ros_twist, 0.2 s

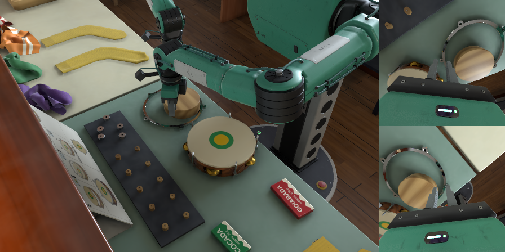R 403 -230 83, -3 3 -100, -62 -79 0, 22. L 521 -67 90, 1 0 -100, -65 -76 0, 22. Base. Camera 968 675 877, -40 -58 -71, -82 58 -1

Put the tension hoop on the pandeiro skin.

right_twist: {linear: {x: -0.002, y: -0.034, z: -0.071}, angular: {x: -0.01, y: 0.00, z: 0.16}}
right_gripper: {position: 0.022}
left_twist: {linear: {x: 0.012, y: -0.066, z: -0.085}, angular: {x: -0.04, y: 0.01, z: 0.23}}
left_gripper: {position: 0.022}
cmd_vel: {linear: {x: 0.000, y: 0.000}, angular: {z: 0.00}}
